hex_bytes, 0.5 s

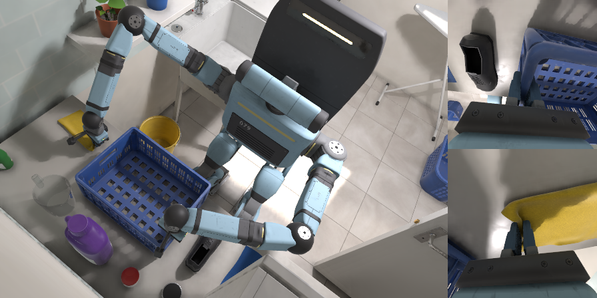R -304 1233 713, -3 100 3, -75 -4 66, 8. L 44 1101 301, 0 100 0, -82 0 57, 10. Camera 2107, 17 84 51, 98 -20 0

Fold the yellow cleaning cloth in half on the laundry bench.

7F78167317F9813800FFF800800800800800800FFF
